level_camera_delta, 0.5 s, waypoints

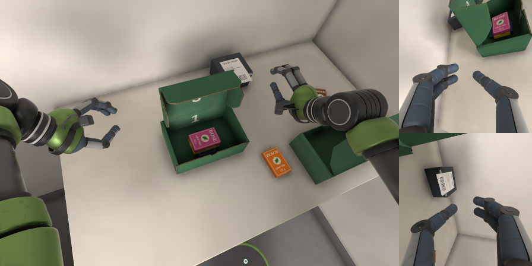R 245 442 414, -34 26 91, -9 -97 24, 29, tips 0 -24 145, 12 23 147, -12 22 146. L -189 461 273, 48 62 62, 30 54 -78, 26, tips 0 22 146, 12 -21 146, -12 -21 146. Base. Camera 636, 6 88 47, 100 -6 0

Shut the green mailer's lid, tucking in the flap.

R494544521500499500501t500500500i500500499m500500500 L517375507529484505499t500500499i500500500m500500500 B500500500
